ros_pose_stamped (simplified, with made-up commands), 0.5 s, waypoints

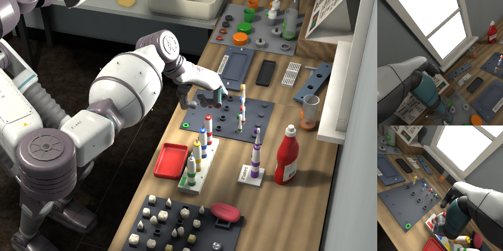R 579 153 122, -1 -2 -100, 79 61 -2, 13, tips 24 34 133, 26 82 135, 9 54 93. L 513 652 318, 0 0 -100, -100 0 0, 119, tips 21 13 152, 30 -130 154, 6 -130 154. Camera 1278 -934 1269, -41 60 -68, 83 55 -2
right_pose: {position: {x: 0.5790, y: 0.1535, z: 0.1223}, orientation: {x: -0.443, y: -0.897, z: 0.009, w: 0.001}}
right_gripper: {position: 0.0133}
right_thumb: {thumb_x: 0.0242, thumb_y: 0.0345, thumb_z: 0.1334}
right_index: {index_x: 0.0258, index_y: 0.0823, index_z: 0.1355}
right_middle: {middle_x: 0.0088, middle_y: 0.0541, middle_z: 0.0925}
left_pose: {position: {x: 0.5129, y: 0.6524, z: 0.3176}, orientation: {x: 0.707, y: -0.707, z: 0.000, w: 0.000}}
left_gripper: {position: 0.1190}
left_thumb: {thumb_x: 0.0214, thumb_y: 0.0135, thumb_z: 0.1519}
left_index: {index_x: 0.0299, index_y: -0.1296, index_z: 0.1536}
left_middle: {middle_x: 0.0057, middle_y: -0.1301, middle_z: 0.1545}

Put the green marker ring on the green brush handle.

right_pose: {position: {x: 0.5122, y: 0.1750, z: 0.0368}, orientation: {x: -0.420, y: -0.907, z: 0.006, w: -0.001}}
right_gripper: {position: 0.0132}
right_thumb: {thumb_x: 0.0245, thumb_y: 0.0338, thumb_z: 0.1334}
right_index: {index_x: 0.0258, index_y: 0.0824, index_z: 0.1354}
right_middle: {middle_x: 0.0088, middle_y: 0.0543, middle_z: 0.0922}
left_pose: {position: {x: 0.5131, y: 0.6525, z: 0.3177}, orientation: {x: 0.707, y: -0.707, z: 0.000, w: 0.000}}
